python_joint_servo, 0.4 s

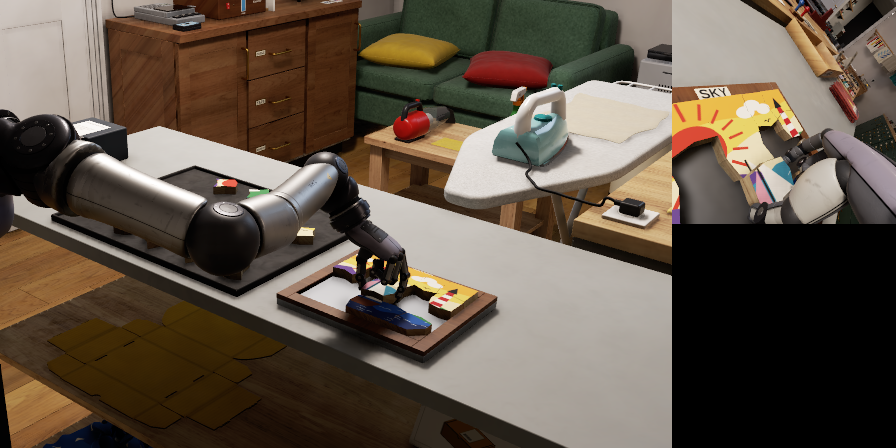R joints 123 109 55 103 -137 -92 94, 315 -571 879, 0 0 -100, -11 -99 0, 32, tips 14 8 105, 13 67 105, 6 37 53, -9 37 47. Torso joints 743. Base. Camera -913 -849 1522, 88 26 -39, 29 -96 3
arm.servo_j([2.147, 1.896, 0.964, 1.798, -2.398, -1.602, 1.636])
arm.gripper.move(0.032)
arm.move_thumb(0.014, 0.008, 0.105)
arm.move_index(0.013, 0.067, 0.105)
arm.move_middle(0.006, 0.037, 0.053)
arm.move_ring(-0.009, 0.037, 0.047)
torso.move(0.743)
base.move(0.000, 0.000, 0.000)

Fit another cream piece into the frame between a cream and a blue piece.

arm.servo_j([2.141, 1.895, 0.941, 1.793, -2.402, -1.577, 1.656])
arm.gripper.move(0.017)
arm.move_thumb(0.014, 0.021, 0.104)
arm.move_index(0.014, 0.055, 0.104)
arm.move_ring(-0.009, 0.036, 0.047)
